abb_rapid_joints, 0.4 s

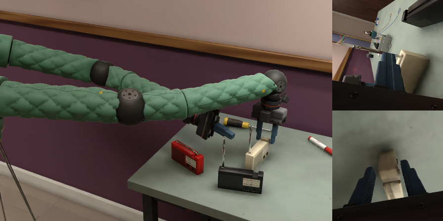R joints 84 22 -71 29 69 -97 147, 1080 -413 69, -8 -6 -99, 63 -78 0, 42. L joints 72 -2 -79 68 -151 17 -46, 930 -441 125, 54 -82 -18, -17 10 -98, 0. Torso joints 623. Camera 377 -1641 886, 24 86 -45, 96 -27 -2
T_ROB_R: MoveAbsJ [83.7,21.9,-71.2,29.3,69.4,-97.3,146.8], vmax, fine, tool0;
T_ROB_R: g_MoveTo 42.0;
T_ROB_L: MoveAbsJ [71.5,-2.5,-79.0,67.6,-150.8,17.2,-45.6], vmax, fine, tool0;
T_ROB_L: g_MoveTo 0.0;
Set_torso [622.9];

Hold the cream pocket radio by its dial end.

T_ROB_R: MoveAbsJ [83.9,22.2,-73.1,29.7,70.8,-96.4,147.2], vmax, fine, tool0;
T_ROB_R: g_MoveTo 20.0;
T_ROB_L: MoveAbsJ [74.9,-9.3,-84.3,54.1,-142.8,7.8,-48.9], vmax, fine, tool0;
Set_torso [622.0];
